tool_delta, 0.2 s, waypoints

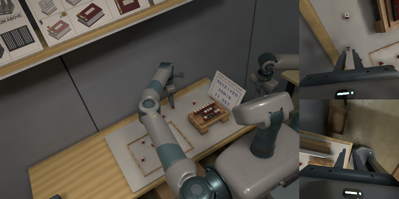R 422 1008 930, 0 100 -1, 55 -1 -83, 28. L -49 1078 1076, 1 100 -1, 22 -1 -98, 26. Base. Camera 1968, -12 69 72, 99 17 0

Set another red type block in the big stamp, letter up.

R500501500500500501500 L500499502501500500500 B500499500
